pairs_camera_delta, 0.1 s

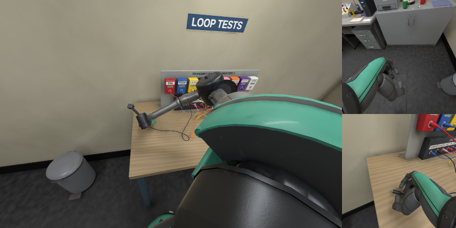R -179 59 752, -49 46 74, 53 -51 67, 12, tips 18 28 106, 17 66 108, 6 44 74, -10 40 66, -22 39 59. L -586 378 91, -18 40 90, 80 -47 37, 10, tips 18 -29 106, 18 -65 108, 6 -44 74, -10 -41 66, -22 -39 60. Base. Head -52 37. Camera 560, 6 -77 -64

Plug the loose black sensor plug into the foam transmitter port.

R: position x=-1 y=+1 z=+12 rotation rx=+0.1 ry=-1.2 rz=-1.0 grip=-4 thumb thumb_x=+0 thumb_y=+2 thumb_z=-1 index index_x=+0 index_y=-2 index_z=-1 middle middle_x=+0 middle_y=+0 middle_z=+0 ring ring_x=+0 ring_y=+0 ring_z=-1 little little_x=+1 little_y=+0 little_z=-1 | L: position x=+0 y=+0 z=+0 grip=+1 thumb thumb_x=+0 thumb_y=+0 thumb_z=+1 index index_x=+0 index_y=+0 index_z=+0 middle middle_x=+0 middle_y=+1 middle_z=+0 ring ring_x=+0 ring_y=+0 ring_z=-1 little little_x=+0 little_y=+0 little_z=+0 | base forward=+0 left=+0 turn_left=+0.0 | head pan=+0.1 tilt=+0.0
